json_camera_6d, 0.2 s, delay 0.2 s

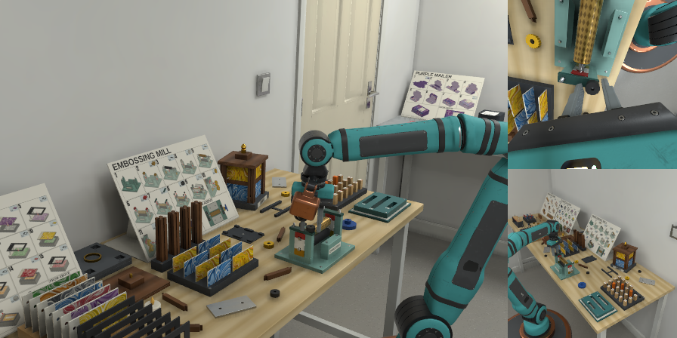R 156 158 1560, -2 95 32, 98 8 -16, 33. Base. Camera 756, 2 -95 -31
{"arm": {"position": [0.156, 0.158, 1.560], "rotation": [0.181, -0.308, 0.934, 0.983, 0.080, -0.165], "gripper": 0.033}, "base": [0.000, 0.000, 0.000]}

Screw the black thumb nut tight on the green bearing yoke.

{"arm": {"position": [0.156, 0.158, 1.560], "rotation": [-0.655, -0.252, 0.713, 0.756, -0.194, 0.626], "gripper": 0.033}, "base": [0.000, 0.000, 0.000]}
